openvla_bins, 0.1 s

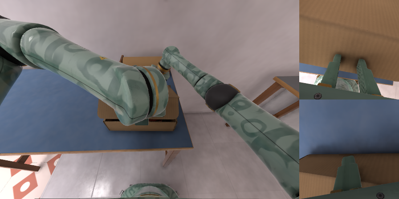R 10 -92 626, -44 55 71, 90 29 33, 0. L -18 43 348, 1 25 97, 100 0 -1, 30. Base. Head 0 49. Camera 1291, 0 -66 -75

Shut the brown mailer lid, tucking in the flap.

128 128 128 128 128 128 1 128 129 129 128 128 128 69 128 128 128 128 128
